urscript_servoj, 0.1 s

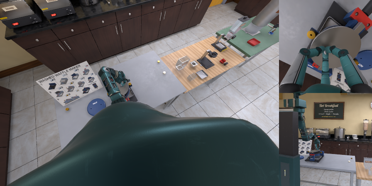R joints -11 29 71 -46 -96 -101, 550 -5 174, -1 -11 -99, -26 96 -10, 0, tips 0 -10 151, 6 3 152, -4 3 152. Torso joints 830. Base. Camera 89 -19 903, 41 -13 -90, -30 -95 0
servoj([-0.1949, 0.5128, 1.2355, -0.8088, -1.6727, -1.7695])
rq_move(255)
set_thumb([0.000, -0.010, 0.151])
set_index([0.006, 0.003, 0.152])
set_middle([-0.004, 0.003, 0.152])
set_torso([0.830])
set_base([0.000, 0.000, 0.0000])

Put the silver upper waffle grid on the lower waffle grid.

servoj([-0.1814, 0.5112, 1.2190, -0.7820, -1.6520, -1.7621])
rq_move(182)
set_thumb([0.004, 0.020, 0.131])
set_index([-0.028, -0.023, 0.112])
set_middle([0.031, -0.011, 0.119])
set_base([0.000, 0.000, 0.0002])
